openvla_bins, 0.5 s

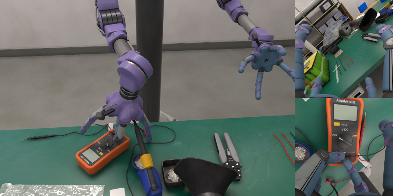R -106 127 912, -26 77 58, -8 -62 78, 2, tips 0 -10 177, 116 0 177, -4 12 176, -115 0 177. L 477 -87 1020, -22 66 -72, -97 -23 8, 195, tips 0 110 179, 110 0 179, 0 -110 179, -110 0 179. Camera 723, 0 -78 -62

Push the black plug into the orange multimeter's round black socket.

129 124 126 128 128 128 0 128 128 128 128 128 128 128 128 128 128 128 128 128 128 128 128 128 128 255 128 128 128 128 128 128 128 128 128 128 128 128
